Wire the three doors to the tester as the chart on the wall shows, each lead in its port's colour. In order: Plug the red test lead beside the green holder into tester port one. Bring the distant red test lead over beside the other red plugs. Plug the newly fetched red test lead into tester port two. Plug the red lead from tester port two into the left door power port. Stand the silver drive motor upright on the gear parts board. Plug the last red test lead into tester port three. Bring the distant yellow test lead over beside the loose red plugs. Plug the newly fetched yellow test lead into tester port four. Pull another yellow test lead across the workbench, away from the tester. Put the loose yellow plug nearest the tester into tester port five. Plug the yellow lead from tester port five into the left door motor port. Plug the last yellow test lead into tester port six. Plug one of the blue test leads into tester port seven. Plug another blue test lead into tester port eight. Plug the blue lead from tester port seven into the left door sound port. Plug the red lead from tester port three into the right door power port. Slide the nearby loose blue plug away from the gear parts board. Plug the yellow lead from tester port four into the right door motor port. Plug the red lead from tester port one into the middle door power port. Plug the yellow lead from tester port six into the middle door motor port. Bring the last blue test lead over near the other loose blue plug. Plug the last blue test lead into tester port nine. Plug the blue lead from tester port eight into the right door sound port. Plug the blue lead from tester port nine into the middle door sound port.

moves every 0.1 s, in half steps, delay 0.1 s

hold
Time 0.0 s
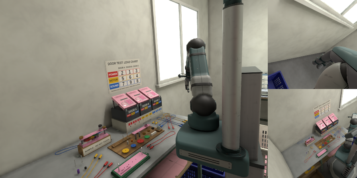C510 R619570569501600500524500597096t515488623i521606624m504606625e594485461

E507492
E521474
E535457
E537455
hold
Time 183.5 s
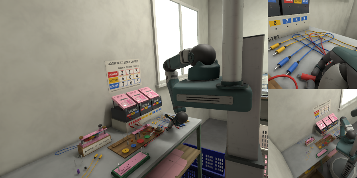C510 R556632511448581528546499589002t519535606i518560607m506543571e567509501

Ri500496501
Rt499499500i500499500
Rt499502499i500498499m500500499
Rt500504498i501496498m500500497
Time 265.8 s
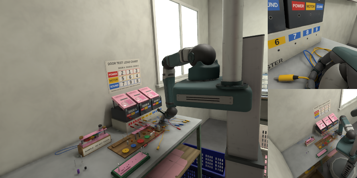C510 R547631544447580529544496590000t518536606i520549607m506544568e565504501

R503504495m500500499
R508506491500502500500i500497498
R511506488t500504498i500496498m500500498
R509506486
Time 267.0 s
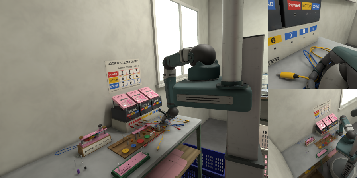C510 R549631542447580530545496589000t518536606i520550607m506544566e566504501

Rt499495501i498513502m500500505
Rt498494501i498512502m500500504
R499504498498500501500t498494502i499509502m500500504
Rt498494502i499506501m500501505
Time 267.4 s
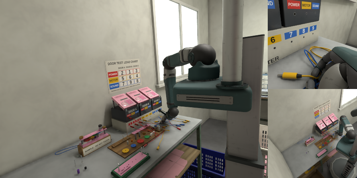C510 R549631542447580530545496589004t519534605i518563607m506544571e566504501

Rt498494502m500501505
Rt499498501i500499500m500500501
Rt499502500i500496499m500500497
Rt500504499i501494498
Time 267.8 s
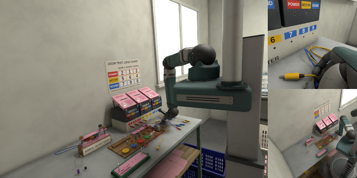C510 R549631542447580530545497589007t519532606i518565607m506544575e566504501

R500502497m500500497
R499494498t500504499i501496499m500500497
R497482500t499502499i500498500m500500497
R491474502500498500500t499501500i500500501m500500497
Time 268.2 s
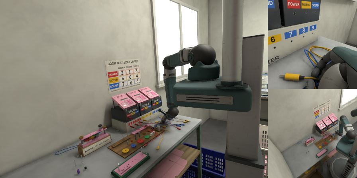C510 R549631541447580529545497589001t519536605i519559606m507544571e566503501

R481470503500494497500m500500497
R466478506498488494500t499495502i499504502m500500502
R454486508496484493500m500501504
R456494507496486493500m500500506
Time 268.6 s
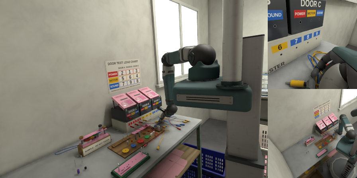C510 R544626542448581526540496592003t518534606i518561607m507544570e562497500

R467496505498490494500
R483498502m500500501
R493498501499498498500m500500501
hold
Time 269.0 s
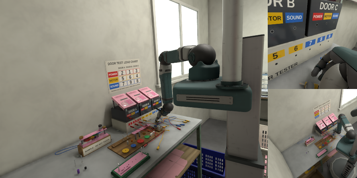C510 R539625543449583521534497594007t518532606i518563608m507544574e560496500

R500500500500500500500
R502500499t500497500i500502500
R510500496500502500500
R520500493499504498500t500498500
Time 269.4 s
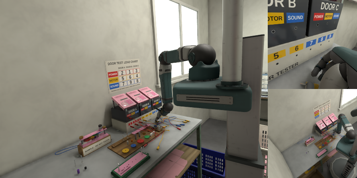C510 R539625543449584521534497594009t518530606i518564608m507544575e560496500

R532500491497506500500
R536500490497508500500
R535500491497508500500
R527500492497506500500
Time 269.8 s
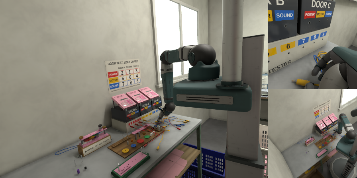C510 R546625541451584522538498593010t518529606i518565608m507544575e564495501

R516500494
hold
hold
hold
R491506505500498500500
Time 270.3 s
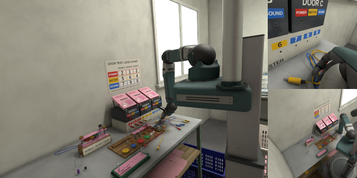C510 R548625540451584522540499592010t518529606i518565608m507544575e565494501

R481510511500496500500
R470516518500494500500
R467518520500494500500
R476524513
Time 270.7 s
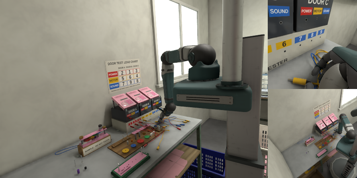C510 R543628543450584520537499593010t518529606i518565608m507544575e562498500

R488526505500498500500
R498520501
R500512500
hold
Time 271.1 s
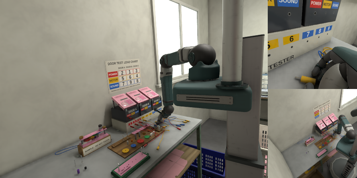C510 R541632544450584520536499593010t518529606i518565608m507544575e562501500

Rm499500499
Rt499500500
hold
Rt499501500i500499500m500499500
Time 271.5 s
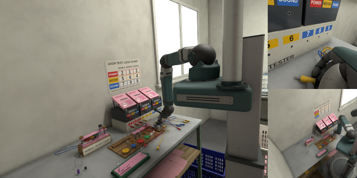C510 R541632544450584520536499593010t518529606i518565608m506544574e561501500

Rt499505500i500495500
R501506502
R500506503i500495500
Rt499498500i500495500
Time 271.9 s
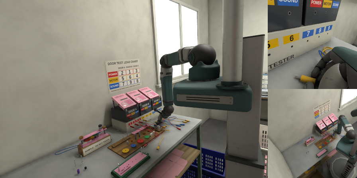C510 R541632544450584520536499593005t518532606i518561608m506543574e561501500

R498504501i500495500m500501501
R498504501i500495500
Ri501495501
Rt500500501i500499500
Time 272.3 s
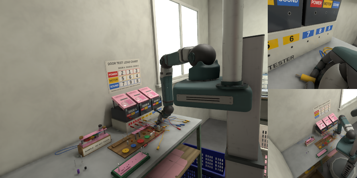C510 R541632545450584520536499593004t518531606i519556608m506543574e561502500

Rt500503500i500498499m500500499
Rt500506498i500496497m500500497
Rt500506498i501495497
Rt500505498i501494497m500500497
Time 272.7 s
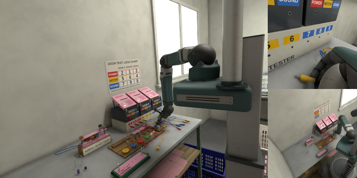C510 R541632544450584520536499593001t518533606i519555607m506544572e561502500

Rm500500497
Rt500510495i502489494m500500497
Rt502517490i504483489m500500497
R501496502t502519488i504481486m500500497
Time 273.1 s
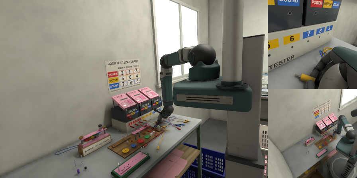C510 R541632544450584520536499593000t519534606i520555608m506544569e561502500

R501484502t501520488i503479486m500500497
R500470500498500501500t502518489i504481487m500500497
R497460497497502503500t501514492i503485490m500500497
R494462490486512512500t501510494i503488493m500500497
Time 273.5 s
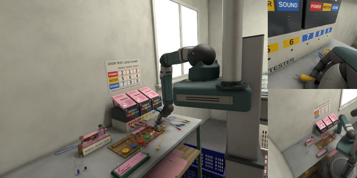C510 R541626544450584519536500593000t518534606i519555608m506544565e561496500

R487470479470528523500t500509495i502489494m500501498
R483478475464532526500
R486488478472526519500t501510494i503488492
R487494482476524515500t501513493i502486491
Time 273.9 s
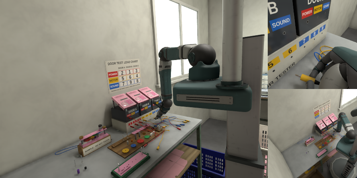C510 R538622540441579514550523583001t518534607i519555609m506545563e559487499

R488496484473526515500t501509495i502489493
R487494482473528515500
R487494482476526513500
R485498489479520510500
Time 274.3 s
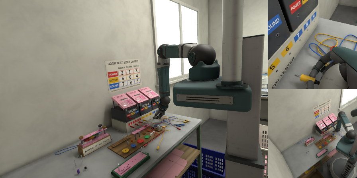C510 R536620536434575512561543567001t518534607i520555609m506545563e557483497

R480508501484516506500
R475514514490508504500
R476516518
R483512514
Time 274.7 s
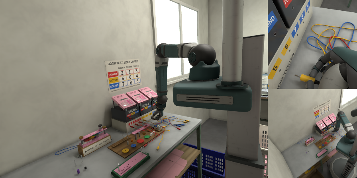C510 R531622537432573511565552556001t518534607i520555609m506545563e554484497

hold
R500500503
hold
hold
